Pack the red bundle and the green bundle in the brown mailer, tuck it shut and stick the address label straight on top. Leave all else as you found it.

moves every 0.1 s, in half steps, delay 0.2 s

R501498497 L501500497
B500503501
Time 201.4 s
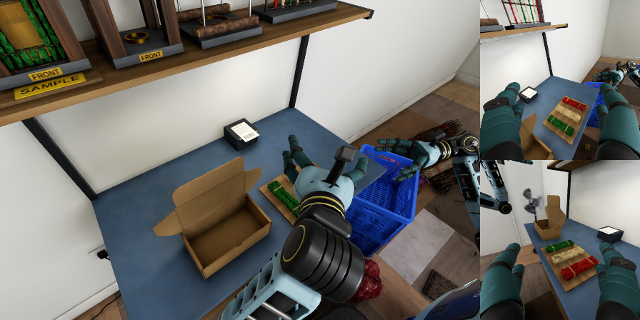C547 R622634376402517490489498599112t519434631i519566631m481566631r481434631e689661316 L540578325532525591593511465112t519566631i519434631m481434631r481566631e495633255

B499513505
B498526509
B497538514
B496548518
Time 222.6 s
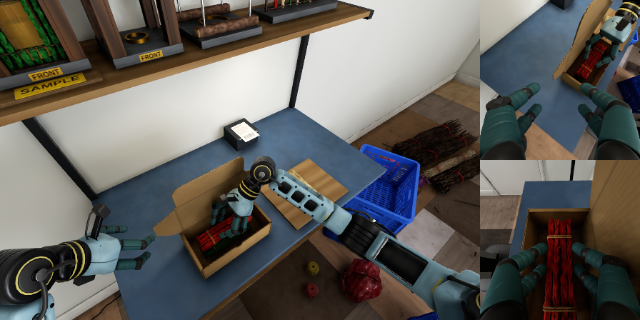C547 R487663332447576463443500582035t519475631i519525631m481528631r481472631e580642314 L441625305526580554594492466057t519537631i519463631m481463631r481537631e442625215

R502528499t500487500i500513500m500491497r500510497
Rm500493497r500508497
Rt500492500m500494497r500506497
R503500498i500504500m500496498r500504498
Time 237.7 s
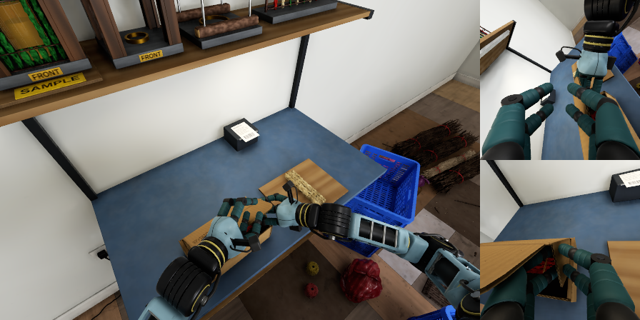C547 R517650343430553548567525570001t518488629i519506627m481512630r481493628e625649305 L506619322552529580535579449019t519518631i519482631m481482631r481518631e443629215

Rt501489502i500512503m500508501r500489503 Lr500505501
Rt501489502i500511503r500490503 Lr500503501
R502498496500498500500t501491502i500507502m500503501
R516488491500486500500r500496501 Lr500502501
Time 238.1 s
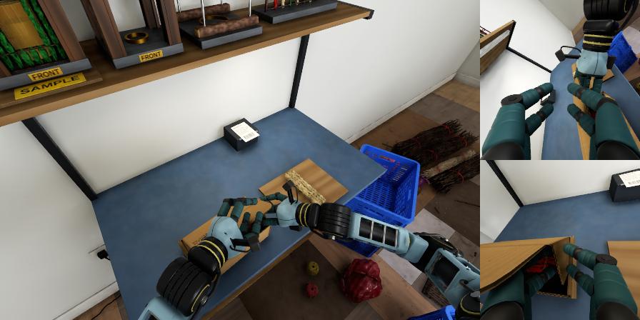C547 R517650343430553548567526570021t518479630i519516629m481520630r481484630e626649305 L506619322552529580535579449019t519518631i519482631m481482631r481520631e443629215

R529476486500472500500
R544466484497462499500i500502500 Lr500501501
R552464491495460499500t500504500m500501500
R558468517484468496500t500506499 Lr500501500
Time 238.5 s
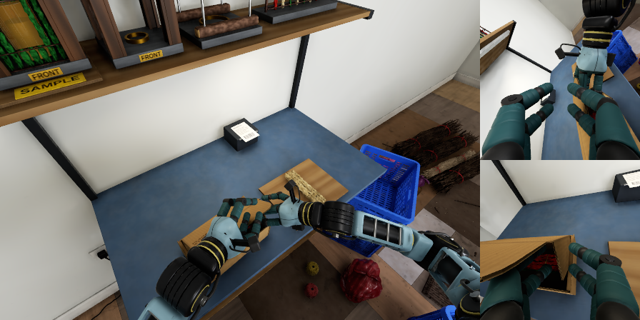C547 R519648341426553542561526575033t519472632i519521631m481521631r481479631e632643306 L506619322552529580535579449019t519518631i519482631m481482631r481520632e443629215

R553472548473478493500 Lr500501500
R520480576464488489500 Lr500501500
R477486589458492487500 Lr500501500
R438496589457492485500
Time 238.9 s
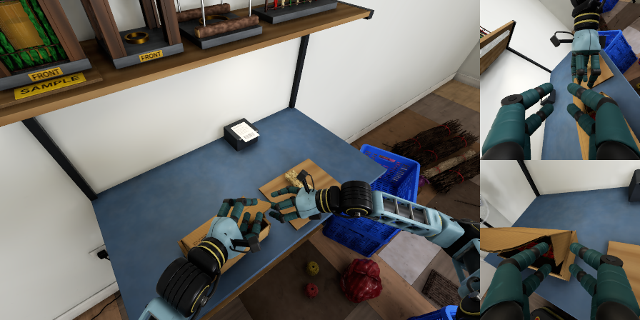C547 R528643345422558524549531581029t519477631i519522631m481522631r481479631e640632309 L506619322552529580535579449019t519518631i519482631m481482631r481519632e443629215

R413502582459492484500
R403512564462492485500
R398522547467494487500
R396538523472494488500
